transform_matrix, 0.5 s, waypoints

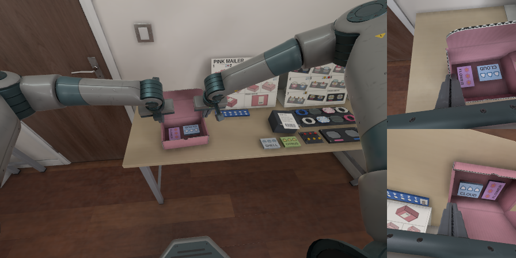R 678 -111 147, 45 3 -89, -7 100 0, 2. L 661 98 147, 46 4 -89, 10 -100 0, 2. Base. Head -5 48. Camera 135 -7 660, 66 -6 -75, -9 -100 0
right matrix: -0.888 -0.070 0.454 0.678 -0.063 0.998 0.031 -0.111 -0.455 -0.001 -0.890 0.147; gripper: 0.002
left matrix: 0.884 0.097 0.457 0.661 0.088 -0.995 0.041 0.098 0.459 0.004 -0.889 0.147; gripper: 0.002
base: 0.000 0.000 0.000
head: -0.089 0.839

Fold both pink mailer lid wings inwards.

right matrix: -0.641 -0.066 0.764 0.651 -0.037 0.998 0.055 -0.112 -0.766 0.007 -0.642 0.110; gripper: 0.000
left matrix: 0.632 0.099 0.769 0.635 0.071 -0.995 0.070 0.096 0.772 0.011 -0.635 0.111; gripper: 0.000
